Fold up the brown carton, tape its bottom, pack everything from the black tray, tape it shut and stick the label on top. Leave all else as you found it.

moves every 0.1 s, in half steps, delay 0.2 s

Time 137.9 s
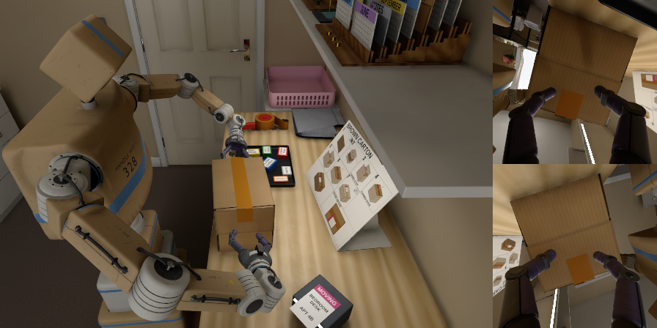C537 R495689405480525595407466490059t500462646i500538647e453635330 L485688494502524403593534510061t500539646i500462646e431634567

R497496514 L499498484
R494496524 L500496474
R494498528 L500496470
R494498528 L500496470
R494496526 L500498474
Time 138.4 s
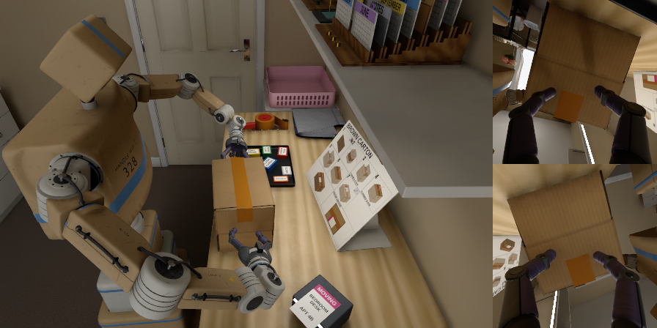C537 R494688409480525595407466490059t500462646i500538647e454635331 L486688490502524403593534510061t500539646i500462646e432634566

R495496518 L499498482
R495496512 L499496488
R493498512i500501500 L501496488i500503501
R493498512 L501496490
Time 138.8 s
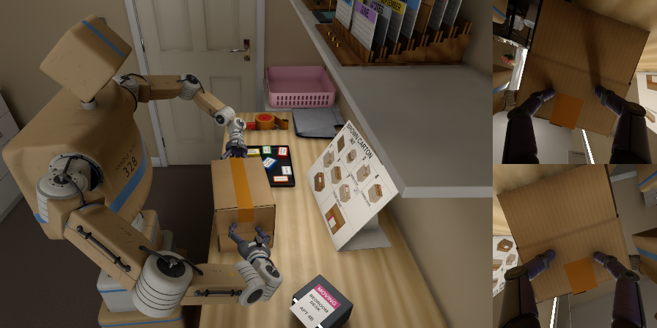C537 R494688412481525595406466490060t500460646i500537646e454635332 L486688486501524403593535510063t500539646i500460645e433635565

Lt500497500i500505501
Rt500502500 Lt500494499i500510500
R493496512502498502500i500502501 Lt500492500i500512500
R493490510501500508500 L499488490500498506500i500512500
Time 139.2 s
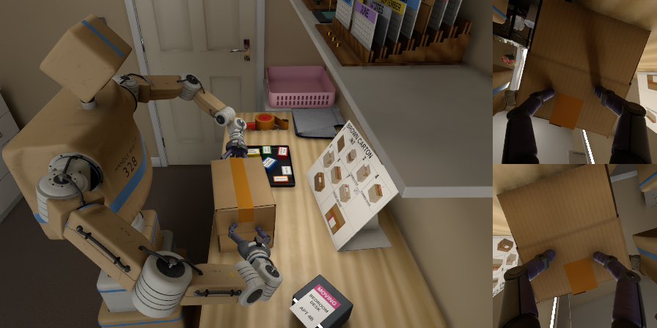C537 R494688412481525595406466491060t500460646i500537646e454635332 L486688486501524403593535510061t500537645i500460645e433635564

R491480509503500518500t500503500 L501478490497496516500t500499500i500509500
R489464509504502532500 L499464490492496529500t500502500i500505501
R485452509507504543500i500503501 L499454490487494541500t500507500i500496502
R485448509508506551500t500504500 L499450490485492547500t500506501i500494503
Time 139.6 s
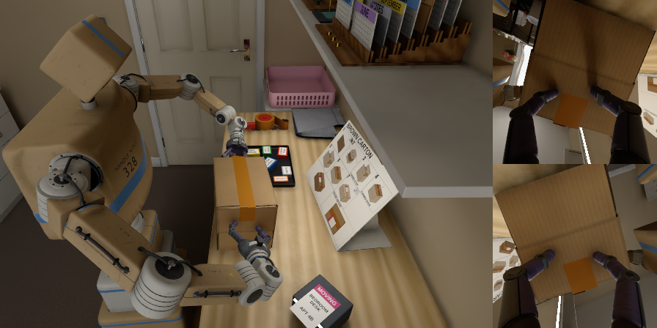C537 R494685412481522596411455493061t500460646i500537646e453635331 L486685486499521402589545509050t500533645i500467644e433634565

R487458509507504545500t500505500 L497460490487492541500i500494503
R491476509i500503501 L497478490494496524500i500495503
R493490512502500506500i500503501
Ri500503501
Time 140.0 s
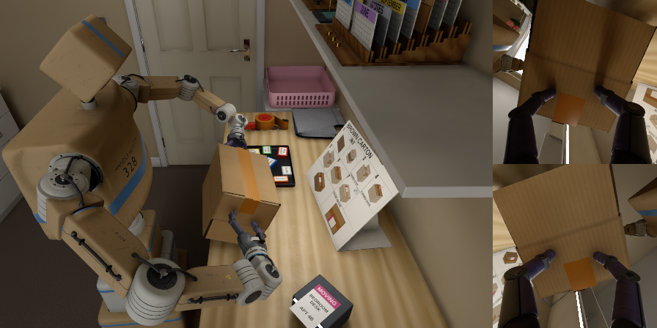C537 R493678412480513597427432494060t500461646i500538646e451637329 L485677486498512401573567507062t500539646i500460646e431636566

Li500500502
R498496500 L498496500500500500500i500501502
Li500502502
Rt500501500i500502501 L498498498i500503501
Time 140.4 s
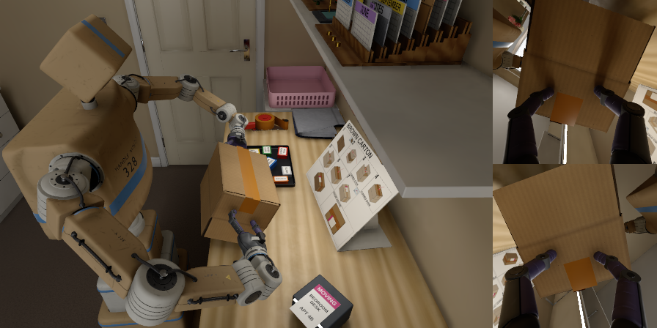C537 R493678412479512597427432493059t500463646i500539647e451637329 L485677486497511401573568505064t500539646i500459648e432636565

Rt500498500i500500501 Li500502500
R496498502t500497500 Li500502499
R496496504 L498496496
R493490508500502506500t500498500 L499492490502496506500i500501499
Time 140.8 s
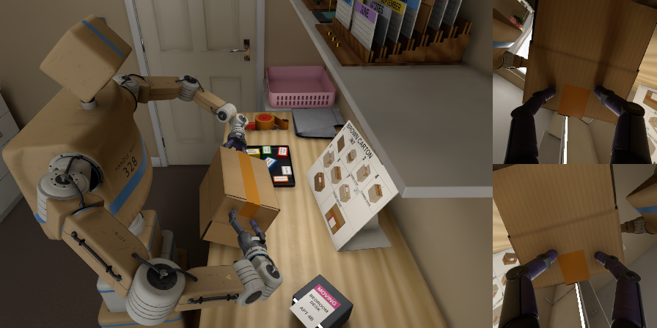C537 R493678412480512597427432493060t500463646i500539647e451637329 L485677486497511401573568506061t500539646i500462648e431636565

R493484512501504516500i500499500 L497486486499494514500
R489482511502506532500t500499501 L495484486494492532500
R487484511503510544500i500502500 L497486488491490545500
R487494509502512552500 L497496488490490553500i500498502
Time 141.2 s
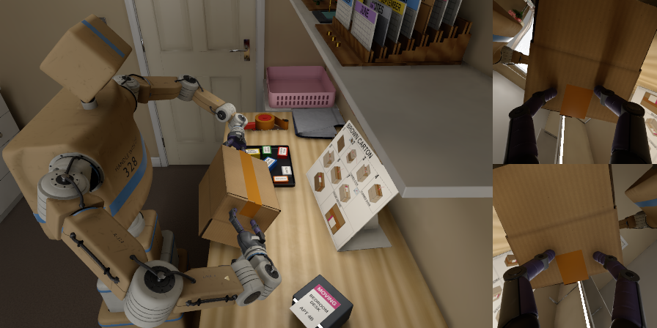C537 R493676412481510598436424495060t500459646i500536646e450638327 L485675486499509400565576506059t500539646i500464645e430637566

R487502509502512554500t500503500i500504501 L495504488490490553500
R489510509502512554500i500505501 L497512488492488554500i500497503
R489514509502514554500t500504500 L497518490494488554500
R489518509500514554500t500504500i500505502 L497520490494488554500
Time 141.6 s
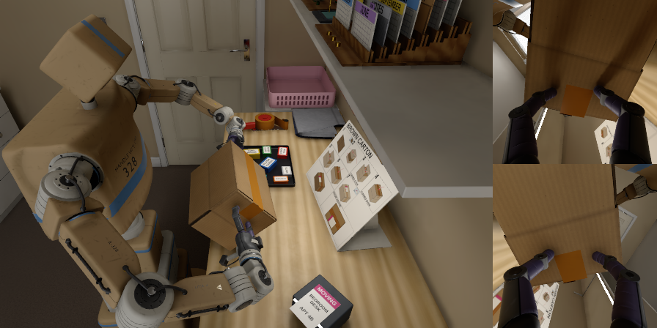C537 R491676412488503599469405499060t500459646i500536646e445644325 L485676486504502400532595503059t500539646i500463645e427643566

R489516509498514552500t500505500i500506502 L497518488496488554500
R491512509496514554500t500504499 L499516488498488556500
R491508509496514554500 L499512488500488554500
R493506512494514554500i500505502 L499508488502490554500
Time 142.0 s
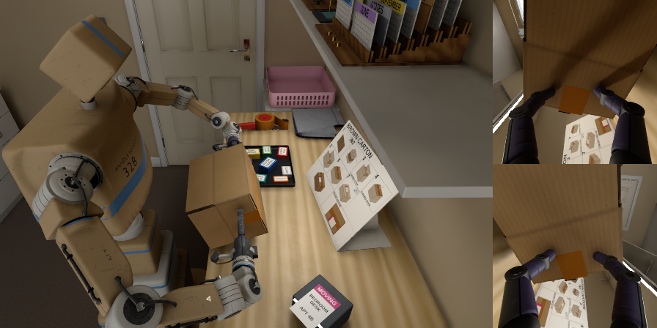C537 R491680411498501600507400501060t500461646i500538646e439649323 L486680486512500401493600499062t500539646i500461646e423648566

R493502512494514552500 L499504488504490554500i500501502
R495502512492514554500 L501504488504490554500
R495500512490512553500 L501502488506492555500
R497500512490512553500t500501501e498492494 L501502486506492555500e510486503
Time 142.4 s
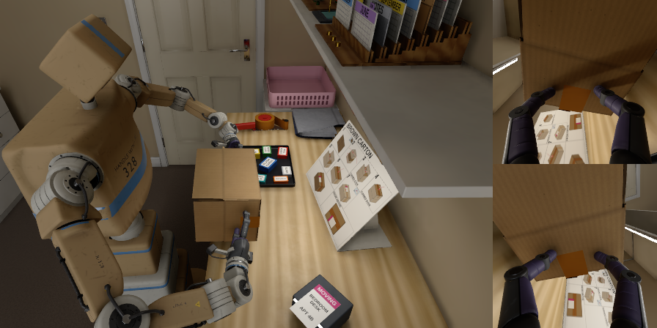C537 R490682411508506599545411502060t500463645i500539646e433652320 L487682486519506402456590497062t500539646i500460647e419649568

R499500512488512553500i500503502e504490496 L503502486508494555500i500502501e514484501
R499500512488510553500 L505502486510496555500
R499500512488508553500t500500501 L505502486510496555500
R501500512488508551500 L505500486510498553500i500503501
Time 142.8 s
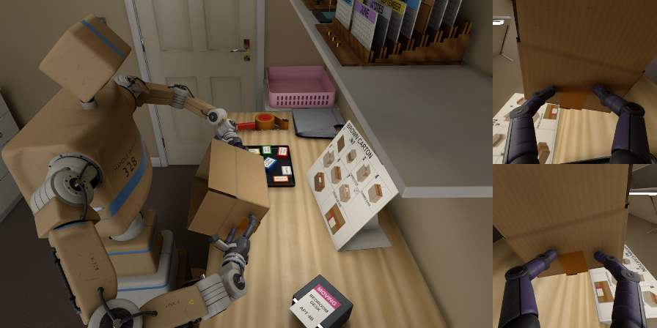C537 R491684411512518598576435503059t500463646i500539647e432650318 L488684486521517404425565495062t500539646i500461647e420647569

R503500514488506553500i500503501 L507502486510498553500
R505504514486506553500t500499500 L507508486512500555500
R505510512486504553500 L507512484512502555500t500499500
R505522512486502555500 L507522484512502555500
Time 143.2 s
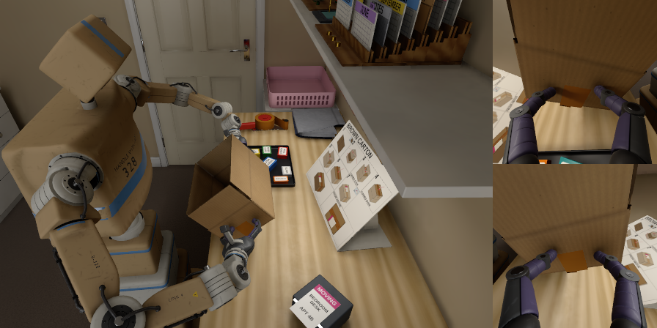C537 R492686411508531595595468503059t500463646i500538647e436648320 L490685486515531406406533496062t500539646i500461647e426644567

R505532512488500553500t500499500i500503500 L505532484510502553500
R505536514489500547500 L505538486508502549500i500503500
R505538514489498543500 L503538486509504545500
R503536514489498537500t500499500 L503536486509504539500i500504500
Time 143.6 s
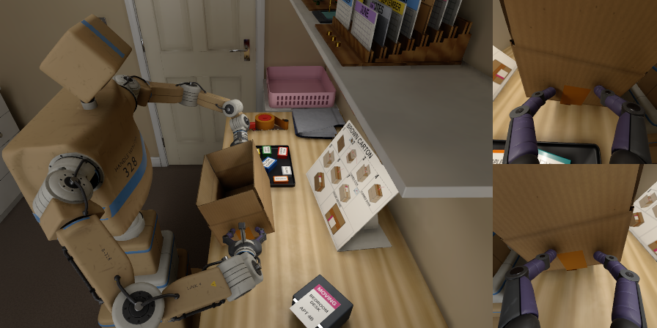C537 R494693411496541591600505502060t500462646i500538647e445647327 L492693486502541409400495496061t500539646i500461647e437641558

R503532512492498531500 L501530486508504531500
R501526508494498526500 L501524490504504526500
R500520502495500520500 L500518496503502520500
R498510494495500512500 L498508504503502510500
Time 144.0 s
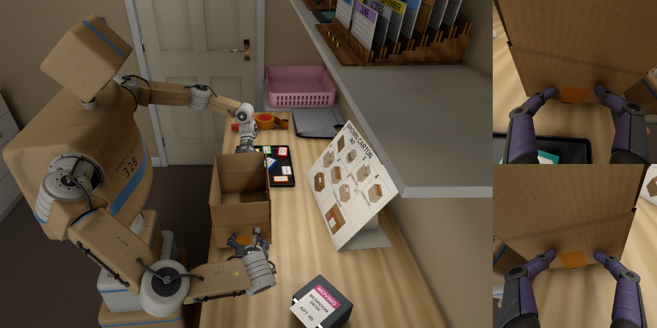C537 R495700411484544589596529503060t500462646i500538647e455644338 L493701486490544411404471496061t500539646i500462646e448638543

R497502488t500499501 L495500512502502504500
R497498486i500499499 L495496516i500499500
R497498490i500498499 L495496512i500498500
Rt500501500
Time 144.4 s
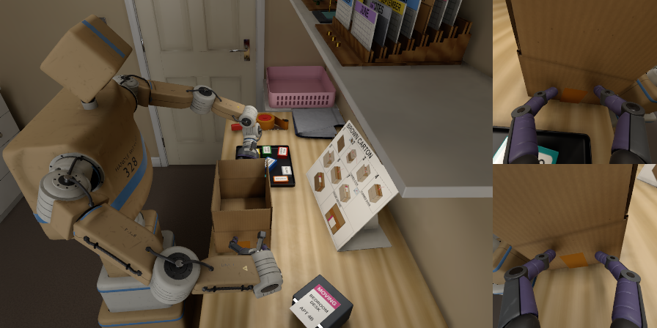C537 R495702409482545588594534502063t500461646i500540647e457643341 L493702488487545412406466497057t500538646i500464647e451638538

Ri500499500 Li500498500
hold
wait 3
L492496499
R494494502
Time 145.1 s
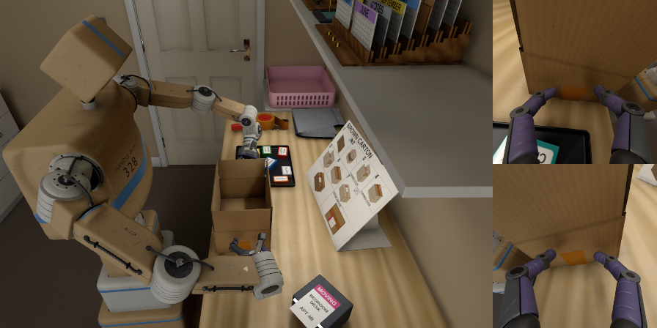C537 R495702408482545588594534502060t500461647i500538646e457643342 L493702488487545412406466497060t500538646i500462647e451638538

hold
hold
hold
R495486488500500496500t500505499i500495500 L493484512500500496500t500503500i500497500
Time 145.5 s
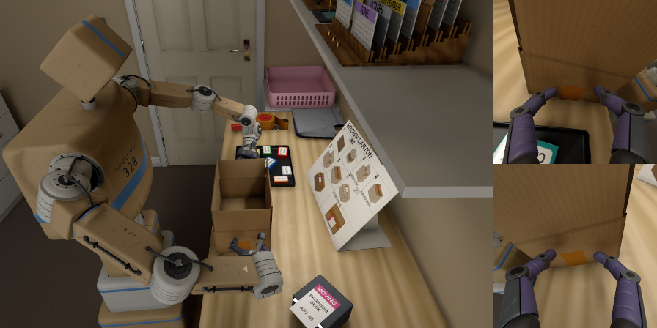C537 R495702408482545588594534502060t500461647i500538646e457643341 L493702488487545412406466497060t500538646i500462647e450638539

R496470476501500492500 L494468526501500492500
R495442462501500484500t500501500i500498500 L493442540501500484500
R494416451502500478500t500506499i500491498 L490416549500500478500e464458582
R492402449502500476500t500500501i500499500 L488400549500502476500e456452581
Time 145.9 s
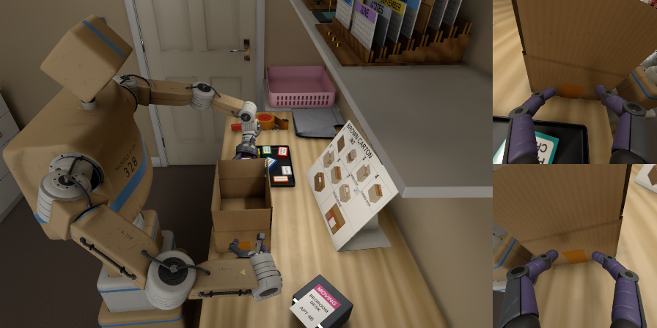C537 R495694402486546588597526502053t500465646i500534646e454641334 L493694495491546412403474496065t500541646i500460647e448634547

R493402455502500476500t500505499i500493499e464458439 L489398545500502472500e457456571
R495438462499506480500t500498500i500502501 L483432535500508466500e460474551
R494486469499512482500t500499500 L474476524499516458500e461490539
R492546475497518488500 L465528513502524450500e464510529
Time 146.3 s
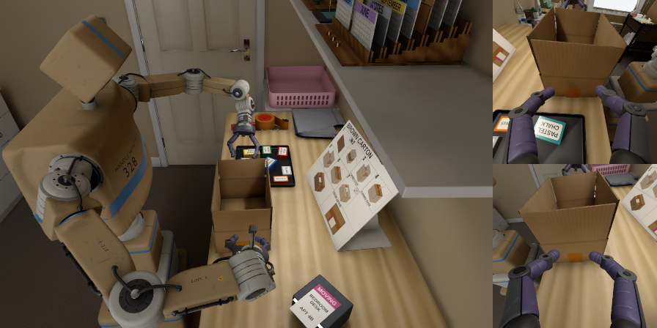C537 R495679393497548588600510498046t500468646i500530646e444634320 L491678504499548412400497500065t500541646i500459647e437626563

R489588479497524492500i500502500 L453562511504530442500
R487608483497528492500 L443574514508534440500
R487604487497528492500 L437570517514538441500
R489580489496524494500 L428562525520542445500
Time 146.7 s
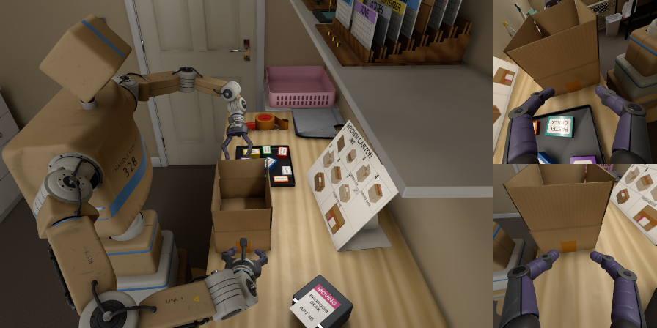C537 R494694389512550586599504484050t500467646i500533646e433641314 L483689506500551414407532519065t500541646i500459647e428629570

R492554493498518496500 L422556530522544449500
R494526496 L417546540525548454500
R496508500 L414542548527550458500
L412536556529554462500
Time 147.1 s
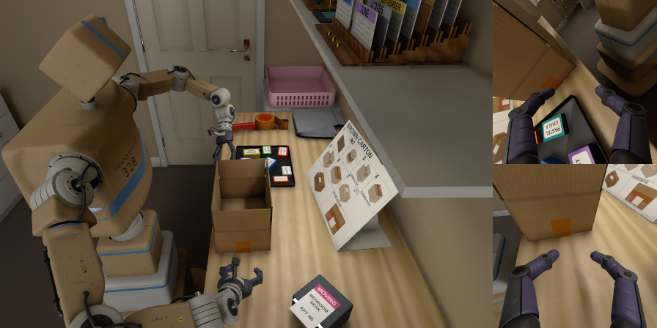C537 R493707387524550583596500472050t500467646i500533646e426646313 L465702514495567426441558556065t500541646i500459647e420628576

L411534560529556464500
L415532566529556466500
L417534570527558466500
L422534575526560468500
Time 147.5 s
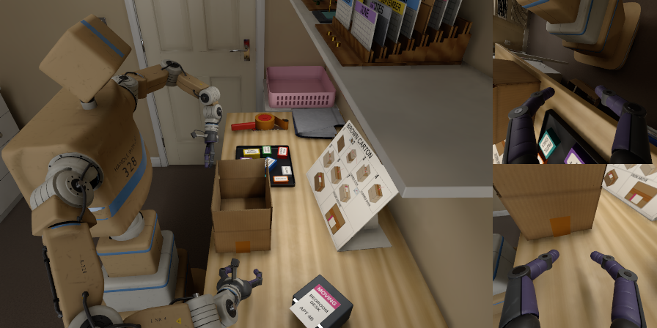C537 R493707387524550583596500472050t500467646i500533646e426647313 L449710526490580441478555580065t500541646i500459647e410624580

L428534575524562468500
L439532572524560468500
L445530568522560468500
L451526563523560466500
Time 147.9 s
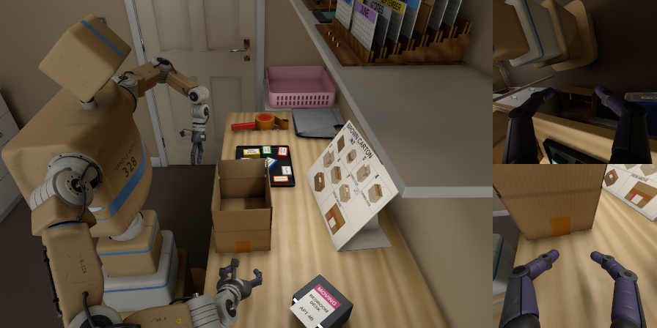C537 R493707388524551583596500472050t500467646i500533646e426647313 L434718542490592461527540588065t500541646i500459647e399622583

L456520555523558466500
L460512547525558466500
L467506536522552472500
L478502524518540477500
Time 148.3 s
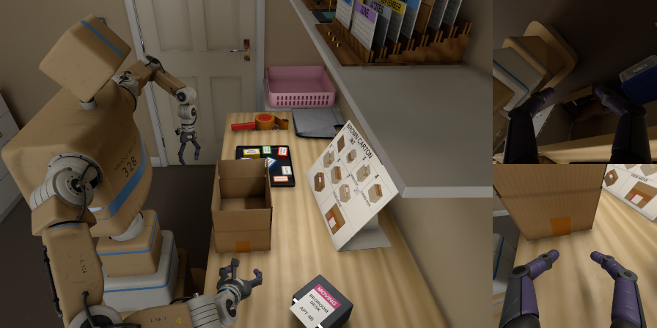C537 R493707388524551583596500472050t500467646i500533646e426647313 L425723554501598479569515571065t500541646i500459647e385620585

L485498515513526485500
L492496505507512492500
hold
hold
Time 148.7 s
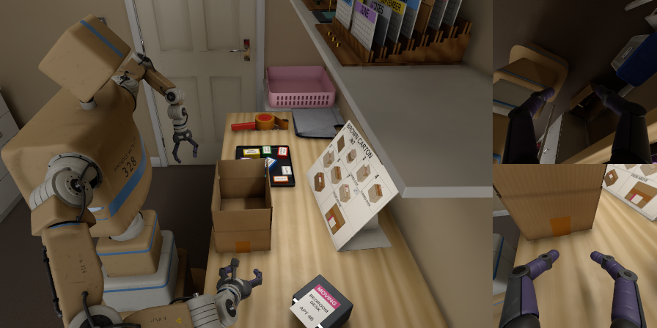C537 R493707388524551583596500472050t500467646i500533646e426647313 L422723558509599488583500556065t500541646i500459647e379618585

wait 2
R498498498 L500498500
R500500498 L502500500
hold
R500498498
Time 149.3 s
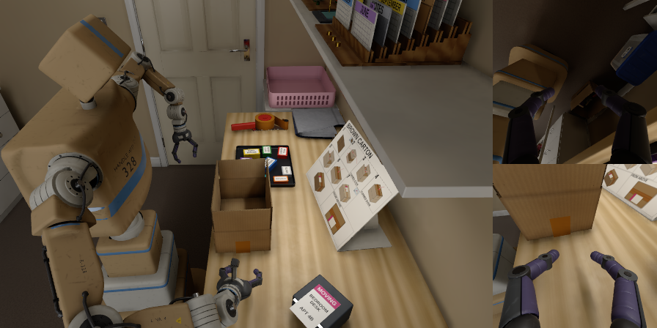C537 R493707387524551583596500472050t500467646i500533646e427647313 L423723558509599488583500556065t500541646i500459647e379618585

hold
hold
R498496500 L498496498
R498490500e498498502 L500488500e502492500
R498476500e496490506 L500476500e506476500
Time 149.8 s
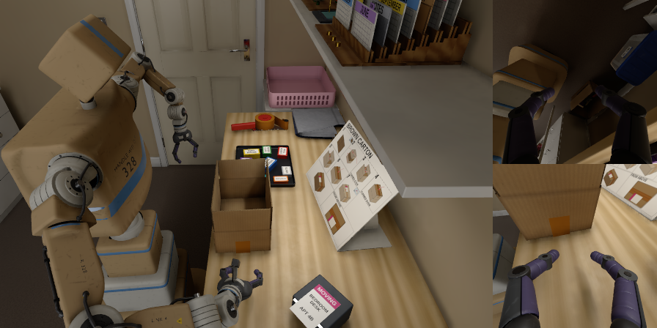C537 R493707387524551583596500472050t500467646i500533646e427647313 L423723558509599488583500556065t500541646i500459647e379618585

R498460500e495480508 L498460500e508458501
R498448500e494472506 L498448498e504448500
R498448500e496470504 L498448498e502452500
R498452500e498470506 L498454500e502456500
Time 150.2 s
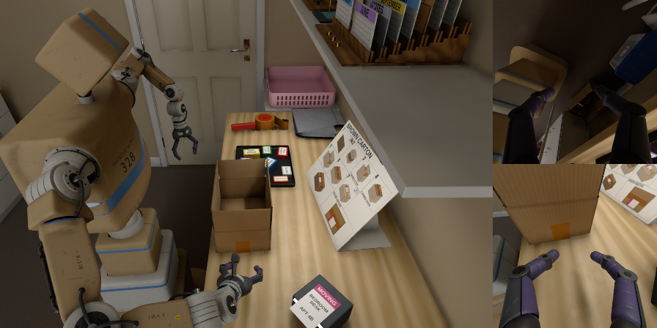C537 R493700387524551583596500472050t500467646i500533646e426643314 L423716558509599488583500556065t500541646i500459647e379610585

R498458500e497470508 L498458500e506458500
R498456500e497468508 L498456500e506454500
R498454498e498466506 L498454500e506454500
R498456500e500468506 L498456500e504456500
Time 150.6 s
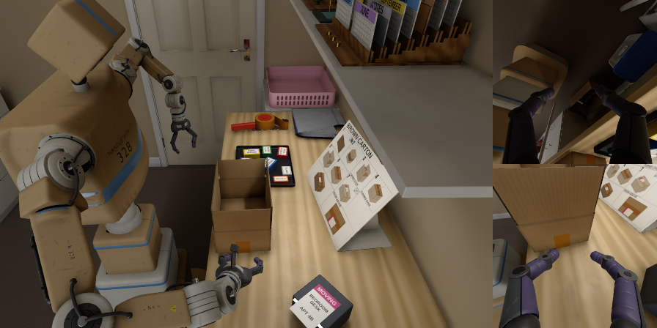C537 R493690387524551583596500472050t500467646i500533646e425636315 L423707558509599488583500556065t500541646i500459647e380601585

R498458500e499470508 L498458498e504458500
R498458500e499470510 L498458498e506458500
R498468498e499474512 L500468500e510462501
R498480500e501486512 L498480500e510474501
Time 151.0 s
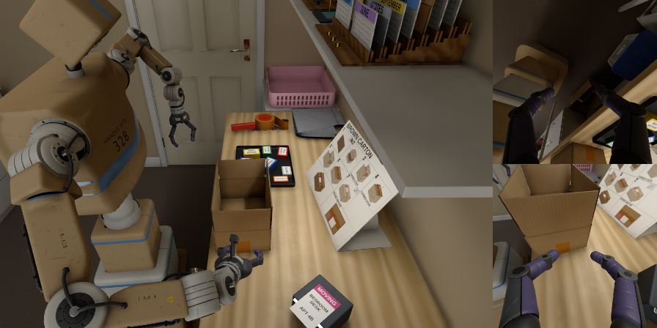C537 R493682387524551583596500472050t500467646i500533646e424630316 L423698558509599488583500556065t500541646i500459647e380591585

Re499500508
hold
hold
hold
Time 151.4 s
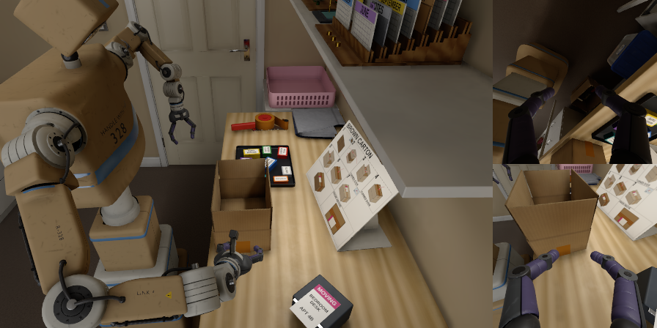C537 R493680388524550583596500472050t500467646i500533646e424628318 L423696558509599488583500556065t500541646i500459647e382588585

hold
B500501496
B500505486
B500510473
B500513461
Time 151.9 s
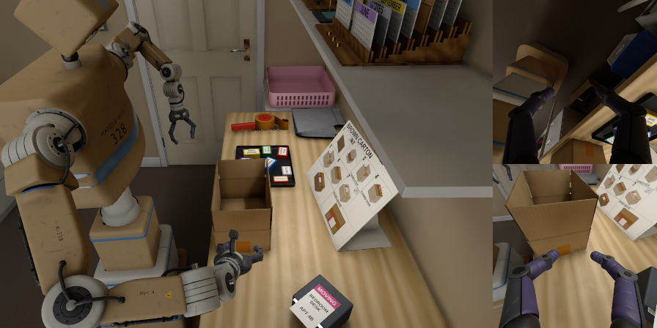C537 R492680387525550583596500471050t500467646i500533646e422628318 L424696558509599488584500555065t500541646i500459647e384588586

B501517449
B501521439
B501524431
B501526426
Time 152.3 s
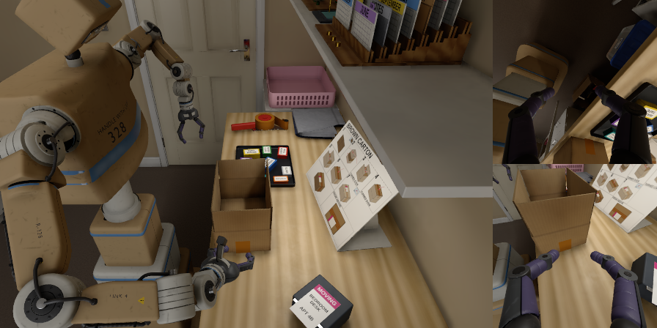C537 R485680380535550579591500460050t500467646i500533646e404628321 L438696559507599487590500544065t500541646i500459647e404588591

B502527422
B502527421
B501527422
B501526427
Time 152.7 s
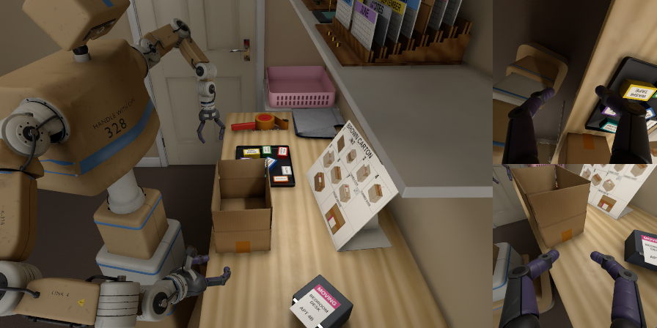C537 R469680371551551569580500441050t500467646i500533646e377628331 L462696555504599486597500524065t500541646i500459647e437588594

B501524432
R497498499 B501521439
B501518448
B500513461
